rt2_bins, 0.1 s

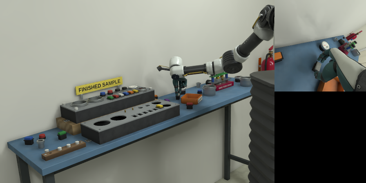R 331 -691 40, 0 0 -100, -40 -92 0, 40, tips 15 20 124, 24 75 125, 6 74 125, -10 40 66, -22 39 59. Base. Camera 728 1154 535, -8 -97 -24, -99 10 -6

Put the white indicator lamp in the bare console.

0 128 128 127 128 128 128 149 128 128 128 128 128 128 128 128 128 128 128 128 128 128 128 128 128 128
